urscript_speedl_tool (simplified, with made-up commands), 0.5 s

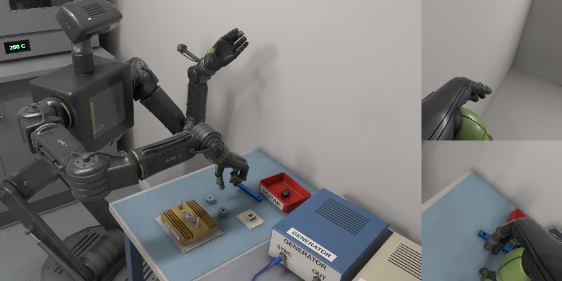R 89 712 927, 0 100 0, 81 0 59, 28, tips 15 26 124, 24 68 126, 6 69 126, -10 40 66, -22 39 59. L 53 364 1109, 3 -33 -94, -67 69 -26, 96, tips 15 12 123, 21 -106 124, 4 -106 125, -13 -107 122, -28 -104 102. Base. Camera 756, 3 52 85, 100 -5 0

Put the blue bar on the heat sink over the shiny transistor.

right: speedl(in_tool([-0.009, 0.085, -0.016, -0.07, -0.05, -0.12]), a=5)
right: rq_move(181)
right: set_thumb([0.000, 0.000, 0.000])
right: set_index([0.000, 0.000, 0.000])
right: set_middle([0.000, 0.000, 0.000])
right: set_ring([0.000, 0.000, 0.000])
right: set_little([0.000, 0.000, 0.000])
left: speedl(in_tool([0.000, 0.000, 0.001, 0.00, 0.00, 0.00]), a=5)
left: rq_move(0)
left: set_thumb([0.000, 0.000, 0.000])
left: set_index([0.000, 0.000, 0.000])
left: set_middle([0.000, 0.000, 0.000])
left: set_ring([0.000, 0.000, 0.000])
left: set_little([0.000, 0.000, 0.000])
set_base([0.000, 0.000, 0.000])
